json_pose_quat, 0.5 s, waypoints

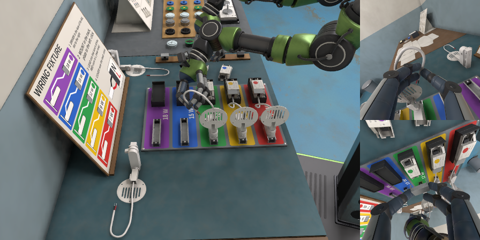R 547 56 146, -25 56 -79, -97 -15 20, 21, tips 0 -20 145, 12 23 147, -12 13 144. L 531 332 168, -24 93 -29, 87 8 -49, 0, tips 0 9 145, 12 -5 147, -12 -8 146. Base. Camera 331 999 764, 24 -68 -69, -95 -31 -3
{"right": {"position": [0.547, 0.056, 0.146], "rotation": [0.129, -0.697, 0.639, 0.298], "gripper": 0.021, "thumb": [0.000, -0.020, 0.145], "index": [0.012, 0.023, 0.147], "middle": [-0.012, 0.013, 0.144]}, "left": {"position": [0.531, 0.332, 0.168], "rotation": [0.554, -0.641, -0.481, -0.225], "gripper": 0.000, "thumb": [0.000, 0.009, 0.145], "index": [0.012, -0.005, 0.147], "middle": [-0.012, -0.008, 0.146]}, "base": [0.000, 0.000, 0.000]}

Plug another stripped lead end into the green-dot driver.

{"right": {"position": [0.541, 0.073, 0.150], "gripper": 0.006, "thumb": [0.000, -0.013, 0.143], "index": [0.012, 0.010, 0.143]}, "left": {"position": [0.528, 0.302, 0.151], "rotation": [0.397, -0.662, -0.604, -0.199], "thumb": [0.000, -0.013, 0.133], "index": [0.012, 0.014, 0.136], "middle": [-0.012, 0.009, 0.138]}, "base": [0.000, 0.001, 0.003]}
